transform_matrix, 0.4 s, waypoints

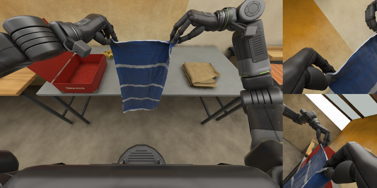R 473 -131 427, 7 67 -74, -5 75 66, 0, tips 15 40 125, 22 51 126, 4 51 127, -12 47 122, -28 49 109. L 471 110 427, 58 -34 -74, -64 37 -67, 0, tips 14 -42 124, 22 -52 126, 6 -54 127, -13 -47 121, -28 -49 110. Base. Head 0 52. Camera 80 0 599, 60 0 -80, 0 -100 0
right matrix: -0.997 -0.046 0.068 0.473 0.011 0.746 0.666 -0.131 -0.081 0.665 -0.743 0.427; gripper: 0.000; thumb: 0.015 0.040 0.125; index: 0.022 0.051 0.126; middle: 0.004 0.051 0.127; ring: -0.012 0.047 0.122; little: -0.028 0.049 0.109
left matrix: -0.505 -0.643 0.577 0.471 -0.863 0.375 -0.338 0.110 0.001 -0.668 -0.744 0.427; gripper: 0.000; thumb: 0.014 -0.042 0.124; index: 0.022 -0.052 0.126; middle: 0.006 -0.054 0.127; ring: -0.013 -0.047 0.121; little: -0.028 -0.049 0.110
base: 0.000 0.000 0.000
head: 0.001 0.900

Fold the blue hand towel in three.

right matrix: -0.992 -0.091 0.083 0.474 -0.026 0.815 0.580 -0.130 -0.121 0.573 -0.811 0.347; thumb: 0.021 0.083 0.100; index: 0.018 0.025 0.113; middle: 0.006 0.036 0.118; little: -0.028 0.050 0.109
left matrix: -0.478 -0.719 0.504 0.473 -0.878 0.389 -0.277 0.110 0.003 -0.576 -0.818 0.347; thumb: 0.020 -0.082 0.101; index: 0.018 -0.026 0.113; middle: 0.005 -0.039 0.119
head: 0.001 0.898
